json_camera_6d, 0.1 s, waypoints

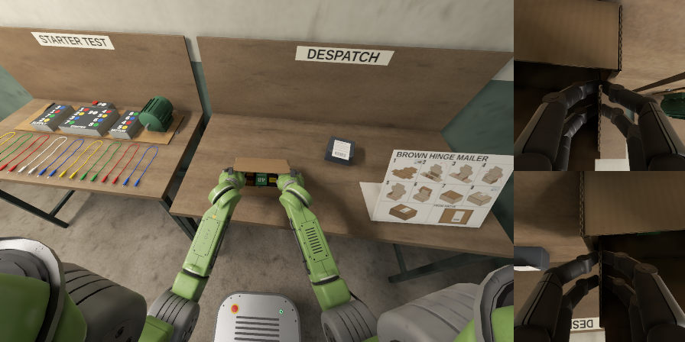R 127 15 798, 6 -28 96, -99 -10 3, 0, tips 18 -5 146, 18 8 145, -18 7 145, -18 -5 145. L -87 8 807, 2 -28 96, -100 3 3, 0, tips 18 6 145, 18 -6 145, -18 -6 146, -18 6 145. Base. Camera 1556, 0 -61 -79
{"right": {"position": [0.127, 0.015, 0.798], "rotation": [-0.084, 0.956, 0.282, -0.995, -0.098, 0.034], "gripper": 0.000, "thumb": [0.018, -0.005, 0.146], "index": [0.018, 0.008, 0.145], "middle": [-0.018, 0.007, 0.145], "ring": [-0.018, -0.005, 0.145]}, "left": {"position": [-0.087, 0.008, 0.807], "rotation": [0.036, 0.961, 0.276, -0.999, 0.028, 0.031], "gripper": 0.000, "thumb": [0.018, 0.006, 0.145], "index": [0.018, -0.006, 0.145], "middle": [-0.018, -0.006, 0.146], "ring": [-0.018, 0.006, 0.145]}, "base": [0.000, 0.000, 0.000]}

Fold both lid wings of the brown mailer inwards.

{"right": {"position": [0.127, 0.005, 0.792], "rotation": [-0.086, 0.982, 0.169, -0.995, -0.094, 0.041], "gripper": 0.000, "thumb": [0.018, 0.022, 0.129], "index": [0.018, -0.027, 0.122], "middle": [-0.018, -0.028, 0.121], "ring": [-0.018, 0.029, 0.121]}, "left": {"position": [-0.087, -0.003, 0.799], "rotation": [0.026, 0.986, 0.162, -1.000, 0.023, 0.019], "gripper": 0.000, "thumb": [0.018, -0.018, 0.130], "index": [0.018, 0.028, 0.122], "middle": [-0.018, 0.030, 0.120], "ring": [-0.018, -0.028, 0.122]}, "base": [0.000, 0.000, 0.000]}
